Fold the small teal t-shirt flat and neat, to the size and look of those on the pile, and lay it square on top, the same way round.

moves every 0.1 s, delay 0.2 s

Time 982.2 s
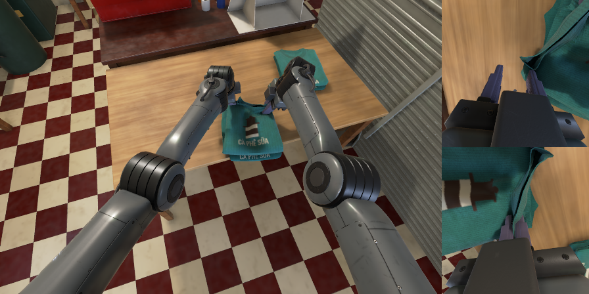C562 R543658375475596512492485599007e554587280 L512657391520587545507545411045e470593282 E505562

L495500498
L494501498
L495500499
L495500500501500500500
L495500499
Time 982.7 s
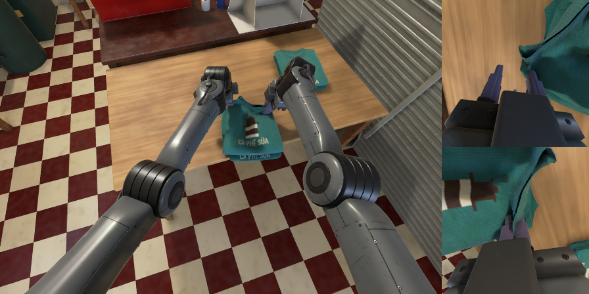C562 R543658375475596512492485599007e554587280 L509657390520587545507545411045e469599280 E505562

L494501498
L494500499
L496500500
L497500500
hold
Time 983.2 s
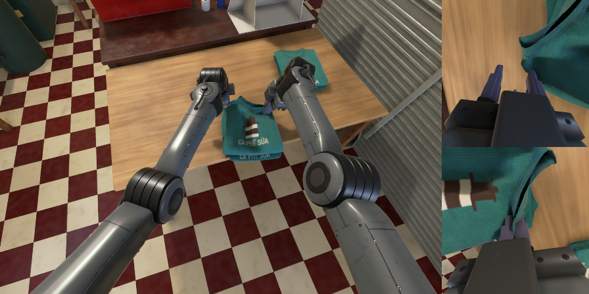C562 R543658375475596512492485599007e554587280 L507657390520586546507546411045e468603278 E505562

hold
hold
hold
R500500500500500500511 L500499500
L500499500
L500499501
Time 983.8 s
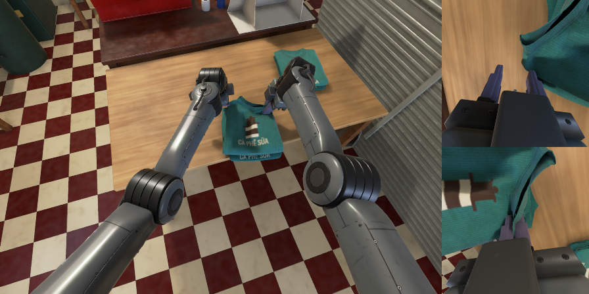C562 R543658375475596512492485599007e554587280 L506657390520586546507546411045e468604278 E505562

R500500500500500500513 L499497501500500500503
R500500501 L498496501500500500503
R500500501500500500517 L498496500
R500499502501500500500 L498494500
R500498503502500500523 L497494499
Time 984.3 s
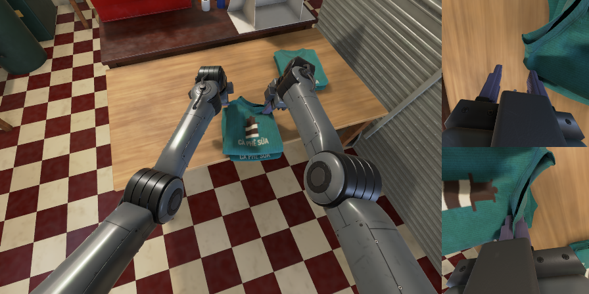C562 R543658375475596512492485599007e554586281 L505655390521586546507546411048e468604278 E505562

R500498504503500501500 L496493499501500500500
R500498504503500501506 L495492499
R500498505503500500500 L495492499
R499498506503500500507 L495491499500500500503
R499498506503500500500 L495491498
